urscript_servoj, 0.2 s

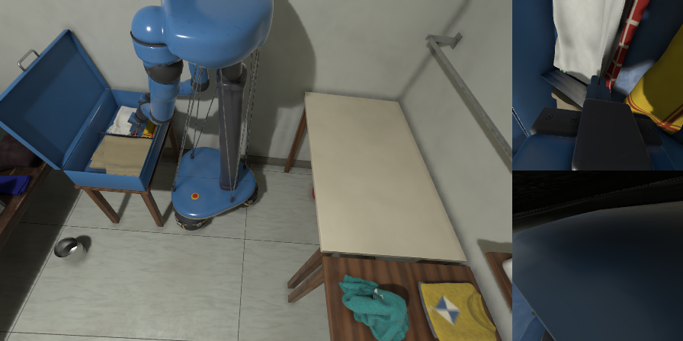R joints 17 -10 81 15 -38 65, 458 -296 46, 57 -1 -82, -82 2 -57, 2. L joints -52 21 43 -38 -46 -17, 470 -128 47, 57 -1 -82, -82 2 -57, 2. Torso joints 568. Base. Camera -172 941 1215, -7 -58 -81, -99 -2 10
servoj([0.3010, -0.1708, 1.4070, 0.2611, -0.6640, 1.1317]) # right
rq_move(249) # right
servoj([-0.9143, 0.3601, 0.7458, -0.6596, -0.8107, -0.2917]) # left
rq_move(249) # left
set_torso([0.568])
set_base([0.000, 0.000, 0.0000])

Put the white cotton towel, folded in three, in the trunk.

servoj([0.3012, -0.1709, 1.4069, 0.2599, -0.6625, 1.1325]) # right
rq_move(216) # right
servoj([-0.9145, 0.3601, 0.7447, -0.6612, -0.8114, -0.2898]) # left
rq_move(216) # left
set_base([0.000, 0.000, 0.0001])
